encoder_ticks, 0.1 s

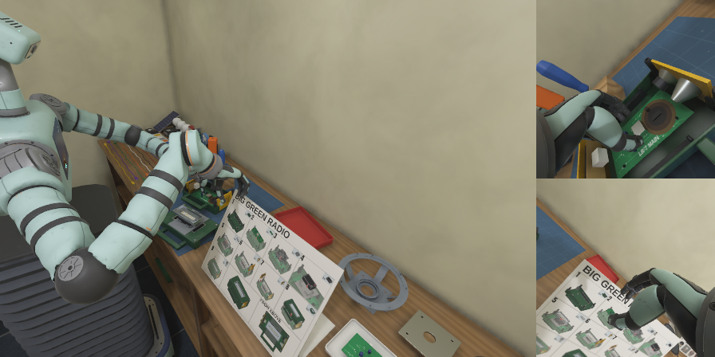R joints 23 73 4 118 96 -100 62, 453 -380 322, 7 0 -100, 100 2 7, 38, tips 13 14 105, 18 64 105, 4 65 105. L joints 59 24 -70 79 54 -97 121, 539 69 49, -1 0 -100, -93 -36 1, 38, tips 13 -14 105, 17 -65 106, 3 -65 105. Torso joints 329. Base. Camera 207 -927 738, 47 72 -51, 85 -53 4
2311,2881,2093,3391,3137,909,2749,38,13,14,105,18,64,105,4,65,105,2719,2323,1256,2949,2658,950,3421,38,13,-14,105,17,-65,106,3,-65,105,329,0,0,2048

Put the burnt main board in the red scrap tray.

2311,2881,2093,3391,3137,909,2749,38,13,14,105,18,64,105,4,65,105,2704,2307,1242,2914,2620,994,3411,39,13,-13,105,17,-65,106,3,-65,105,329,0,0,2048
